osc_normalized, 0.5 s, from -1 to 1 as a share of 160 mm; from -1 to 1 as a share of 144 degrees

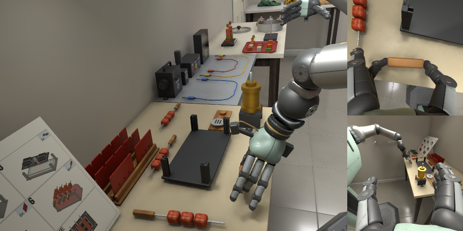R 365 -244 314, 22 96 -17, 97 -22 2, 126, tips 0 -75 145, 23 74 147, 0 74 147, -23 74 147. L 563 352 46, 46 -1 -89, -1 -100 0, 76, tips 0 50 145, 23 -91 139, 0 -44 147, -23 -91 138. Base. Camera 544 911 515, 27 -85 -46, -96 -25 -12

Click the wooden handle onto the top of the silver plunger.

[0.000, -0.002, -0.001, 0.000, 0.000, 0.000, -1.00, 0.000, 0.000, 0.000, 0.000, 0.000, 0.000, 0.000, 0.000, 0.000, 0.000, 0.000, 0.000, -0.064, -0.522, 0.405, 0.000, 0.001, -0.012, 0.03, 0.000, 0.010, 0.004, 0.000, 0.047, 0.027, 0.000, 0.000, 0.000, 0.000, 0.047, 0.027, 0.000, 0.000, 0.000]
